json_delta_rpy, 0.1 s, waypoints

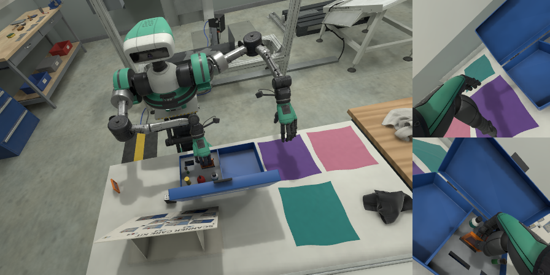R 440 150 969, 3 -3 -100, 99 12 3, 4, tips 15 38 125, 21 57 126, 4 56 125, -12 54 122, -28 53 109. L 401 518 1048, 0 0 -100, -100 0 0, 96, tips 15 12 123, 21 -106 124, 4 -106 125, -13 -107 122, -28 -104 102. Base. Camera 943 200 1781, -62 -4 -78, 12 98 -14

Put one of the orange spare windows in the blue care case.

{"right": {"position": {"x": 0.2, "y": 0.2, "z": -5.3}, "rotation": {"roll": 0.1, "pitch": -0.1, "yaw": 0.0}, "grip": 0.00, "thumb": {"thumb_x": -1.5, "thumb_y": 10.3, "thumb_z": -3.2}, "index": {"index_x": 0.0, "index_y": -6.1, "index_z": -2.1}, "middle": {"middle_x": 0.2, "middle_y": -1.1, "middle_z": -0.8}, "ring": {"ring_x": 0.3, "ring_y": -2.1, "ring_z": -0.9}, "little": {"little_x": 0.1, "little_y": 0.0, "little_z": 0.0}}, "left": {"position": {"x": 0.3, "y": 0.0, "z": -0.6}, "rotation": {"roll": -0.1, "pitch": 0.3, "yaw": 0.0}}, "base": {"forward": -0.1, "left": 0.0, "turn_left": 0.0}}
